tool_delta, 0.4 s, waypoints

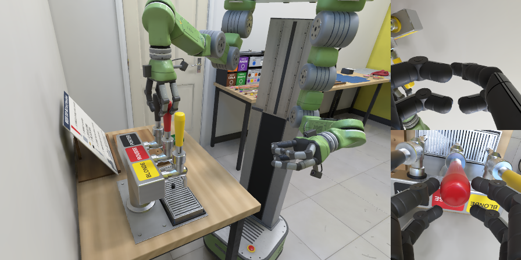R -91 248 634, 0 100 1, 63 0 -78, 35, tips 19 -25 146, 18 25 147, -18 25 146, -18 -25 146. L 218 312 459, -91 16 -39, 32 -35 -88, 0, tips 0 0 146, 18 -11 108, -18 -11 108, -18 11 108. Base. Camera 605, 2 45 89, 100 -4 0

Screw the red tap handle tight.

R508514500501500396499t500500500i500500500m500500500r500500500 L500500500t500499500i500499501m500499500r500500501 B500500500
